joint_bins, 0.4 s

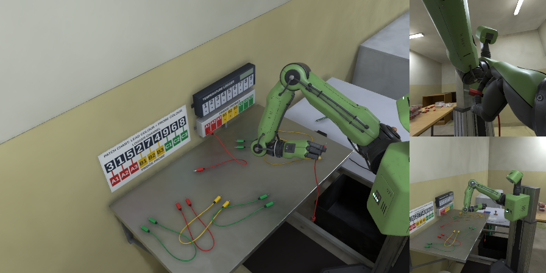R joints -50 138 114 108 63, 209 -256 162, -93 12 -36, -19 67 72, 1, tips 18 35 106, 18 57 108, 7 45 62, -11 44 56. Torso joints 614. Base. Camera 640 606 1030, -2 -76 -65, -99 9 -8

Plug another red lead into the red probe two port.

130 127 129 129 129 0 128 128 128 128 128 128 128 128 128 128 128 128 131 128 128 128
